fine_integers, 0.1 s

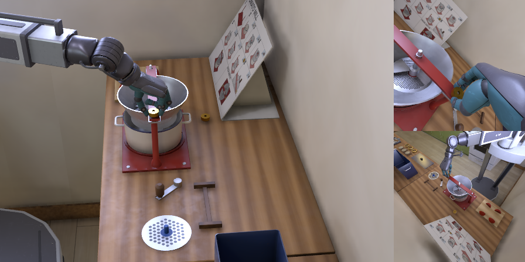R 643 -260 197, 0 1 -100, 100 6 0, 20, tips 15 30 122, 24 64 123, 6 66 123, -8 29 71, -16 31 61. Base. Camera 460 -1678 1142, 17 80 -58, 98 -21 0
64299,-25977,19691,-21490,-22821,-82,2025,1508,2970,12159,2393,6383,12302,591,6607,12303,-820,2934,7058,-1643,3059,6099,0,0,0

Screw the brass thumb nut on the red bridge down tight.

64282,-25969,19662,-25929,-17745,25,572,1601,3608,11962,2345,6062,12248,553,6197,12199,-820,2983,7106,-1647,3109,6148,12,-10,-3
